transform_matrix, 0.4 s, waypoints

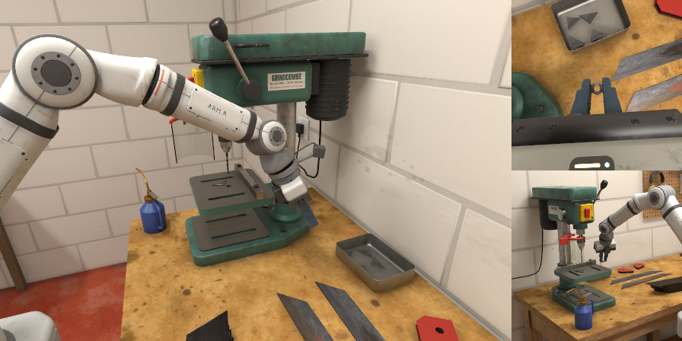R 110 -692 156, -15 -43 -89, -97 26 4, 15. Camera -436 -381 533, 88 -29 -38, -32 -95 -3
matrix: -0.210 -0.966 -0.149 0.110 -0.864 0.255 -0.434 -0.692 0.457 0.038 -0.889 0.156; gripper: 0.015

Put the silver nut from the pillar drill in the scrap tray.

matrix: -0.345 -0.912 -0.221 0.060 -0.783 0.410 -0.468 -0.808 0.517 0.012 -0.856 0.079; gripper: 0.000
